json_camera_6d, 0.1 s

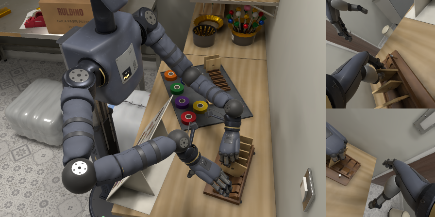R 157 256 1106, 4 72 69, 92 23 -30, 96, tips 15 -23 117, 21 117 118, 4 118 119, -12 118 115, -28 114 95. L 258 216 1287, 21 79 58, 41 -60 68, 0, tips 12 -38 124, 24 -52 125, 6 -53 125, -10 -43 56, -22 -41 51. Base. Camera 1170, -4 -72 -69
{"right": {"position": [0.157, 0.256, 1.106], "rotation": [0.381, -0.653, 0.654, 0.924, 0.234, -0.303], "gripper": 0.096, "thumb": [0.015, -0.023, 0.117], "index": [0.021, 0.117, 0.118], "middle": [0.004, 0.118, 0.119], "ring": [-0.012, 0.118, 0.115], "little": [-0.028, 0.114, 0.095]}, "left": {"position": [0.258, 0.216, 1.287], "rotation": [-0.889, -0.096, 0.449, 0.410, -0.604, 0.683], "gripper": 0.000, "thumb": [0.012, -0.038, 0.124], "index": [0.024, -0.052, 0.125], "middle": [0.006, -0.053, 0.125], "ring": [-0.010, -0.043, 0.056], "little": [-0.022, -0.041, 0.051]}, "base": [0.000, 0.000, 0.000]}

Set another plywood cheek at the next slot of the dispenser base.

{"right": {"position": [0.158, 0.256, 1.106], "rotation": [0.381, -0.653, 0.655, 0.924, 0.235, -0.303], "gripper": 0.096, "thumb": [0.015, -0.023, 0.116], "index": [0.021, 0.116, 0.118], "middle": [0.004, 0.118, 0.119], "ring": [-0.012, 0.118, 0.115], "little": [-0.029, 0.115, 0.094]}, "left": {"position": [0.257, 0.223, 1.294], "rotation": [-0.889, -0.096, 0.448, 0.410, -0.604, 0.683], "gripper": 0.000, "thumb": [0.013, -0.038, 0.124], "index": [0.024, -0.051, 0.125], "middle": [0.006, -0.052, 0.125], "ring": [-0.010, -0.043, 0.056], "little": [-0.021, -0.041, 0.052]}, "base": [0.000, 0.000, 0.000]}
